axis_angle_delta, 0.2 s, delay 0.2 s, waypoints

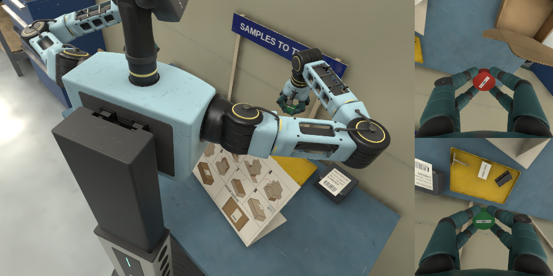R 457 -324 313, 21 -1 -98, 8 100 0, 8, tips 19 -12 129, 19 12 129, -19 18 131, -19 -19 131. L 419 251 365, 28 0 -96, 0 100 0, 17, tips 19 17 130, 19 -16 131, -19 -16 131, -19 17 130. Base. Camera -375 -322 956, 64 24 -73, 41 -91 6

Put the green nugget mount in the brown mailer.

right position: -3.4 7.6 5.2; rotation: -0.06 -0.67 0.74 5.8; gripper: 0.0; thumb: 0.0 0.6 -0.3; index: 0.0 -0.8 -0.3; middle: 0.0 -1.7 -0.7; ring: 0.0 1.7 -0.6
left position: 0.0 0.0 0.0; gripper: 0.1; thumb: -0.1 -0.6 -0.2; index: 0.3 0.9 -0.4; middle: 0.3 1.0 -0.4; ring: 0.3 -0.9 -0.3
base: 0.0 0.0 0.0
